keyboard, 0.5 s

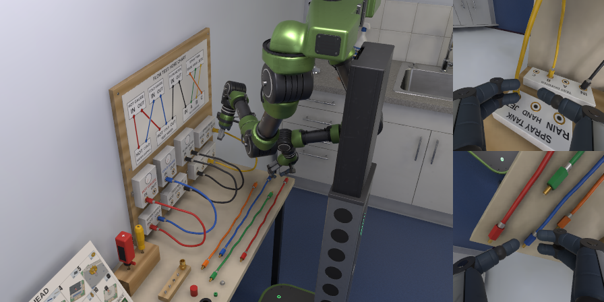R 218 1207 1669, -35 92 16, -89 -28 -35, 24, tips 0 -21 130, 12 20 131, -12 20 131. L -18 1022 1744, -9 88 48, -37 42 -83, 24, tips 0 21 130, 12 -20 130, -12 -20 131. Base. Camera 2106, 0 54 84, 100 1 0

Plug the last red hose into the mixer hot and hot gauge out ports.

R> d23 r4 s3 e7 j3 x1 L> d46 f12 s108 i8 q13 l2 x1
